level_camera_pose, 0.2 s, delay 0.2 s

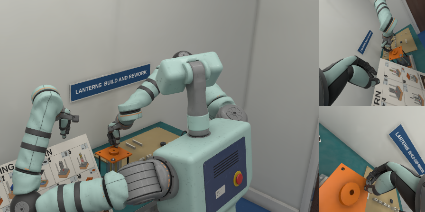R -128 792 1505, 2 100 5, -53 -3 85, 11, tips 12 28 105, 20 52 105, 6 50 106. L -264 634 1261, 1 99 17, -5 17 -98, 9, tips 13 -29 105, 18 -50 105, 4 -50 106. Base. Camera 957, 2 39 92, 100 -5 0
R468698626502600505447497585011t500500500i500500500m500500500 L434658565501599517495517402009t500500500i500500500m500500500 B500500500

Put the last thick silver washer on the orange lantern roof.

R468695626502600505447497585017t500497500i500503500m500503500 L434658565501599517495517402008i500500499
